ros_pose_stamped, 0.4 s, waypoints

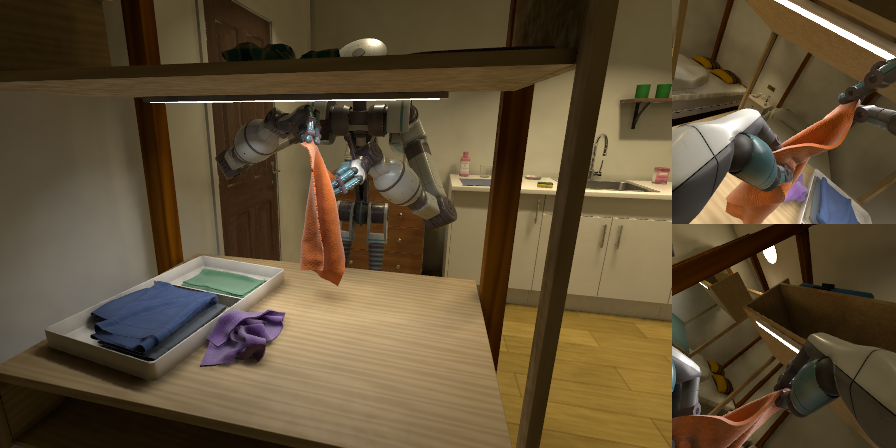R 784 15 1321, 70 43 -57, 28 57 77, 0, tips 20 46 154, 31 62 155, 6 61 155. L 739 45 1170, 57 -67 -47, -77 -64 -2, 0, tips 20 -48 154, 28 -66 155, 7 -62 155. Base. Camera 1846 365 1383, -93 -25 -27, -25 97 0
right_pose: {position: {x: 0.7837, y: 0.0152, z: 1.3209}, orientation: {x: 0.292, y: 0.837, z: 0.358, w: 0.294}}
right_gripper: {position: 0.0000}
right_thumb: {thumb_x: 0.0202, thumb_y: 0.0460, thumb_z: 0.1538}
right_index: {index_x: 0.0307, index_y: 0.0620, index_z: 0.1548}
right_middle: {middle_x: 0.0058, middle_y: 0.0606, middle_z: 0.1546}
left_pose: {position: {x: 0.7391, y: 0.0452, z: 1.1701}, orientation: {x: 0.773, y: -0.370, z: 0.471, w: 0.211}}
left_gripper: {position: 0.0000}
left_thumb: {thumb_x: 0.0203, thumb_y: -0.0478, thumb_z: 0.1538}
left_index: {index_x: 0.0277, index_y: -0.0662, index_z: 0.1552}
left_middle: {middle_x: 0.0074, middle_y: -0.0620, middle_z: 0.1551}
base: {forward: 0.0000, left: 0.0000, turn_left: 0.000}

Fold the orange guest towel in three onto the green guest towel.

right_pose: {position: {x: 0.7794, y: -0.0091, z: 1.3216}, orientation: {x: 0.292, y: 0.837, z: 0.358, w: 0.293}}
right_gripper: {position: 0.0003}
right_thumb: {thumb_x: 0.0249, thumb_y: 0.0812, thumb_z: 0.1386}
right_index: {index_x: 0.0280, index_y: 0.0387, index_z: 0.1435}
right_middle: {middle_x: 0.0069, middle_y: 0.0499, middle_z: 0.1484}
left_pose: {position: {x: 0.7374, y: 0.0800, z: 1.1960}, orientation: {x: 0.782, y: -0.457, z: 0.368, w: 0.210}}
left_thumb: {thumb_x: 0.0256, thumb_y: -0.0842, thumb_z: 0.1374}
left_index: {index_x: 0.0291, index_y: -0.0431, index_z: 0.1443}
left_middle: {middle_x: 0.0065, middle_y: -0.0492, middle_z: 0.1483}
base: {forward: 0.0000, left: -0.0001, turn_left: 0.000}
